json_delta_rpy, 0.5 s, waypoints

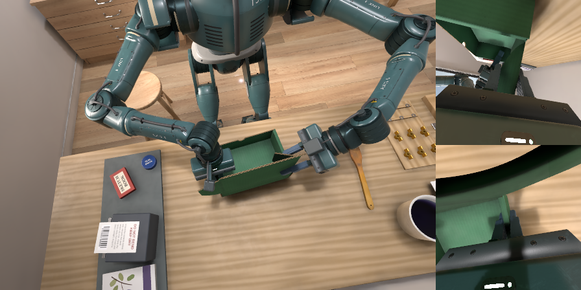R 518 -131 38, 27 3 -96, 10 -99 -1, 9. L 526 48 126, 8 -81 -58, 99 10 -1, 31. Base. Camera 680 -102 680, -40 -2 -91, 16 98 -9

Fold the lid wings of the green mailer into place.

{"right": {"position": {"x": -0.6, "y": 0.9, "z": -2.9}, "rotation": {"roll": -0.2, "pitch": 0.3, "yaw": 0.0}, "grip": 0.00}, "left": {"position": {"x": 5.3, "y": -1.5, "z": -0.4}, "grip": 0.21}, "base": {"forward": -0.1, "left": -0.1, "turn_left": 0.0}}
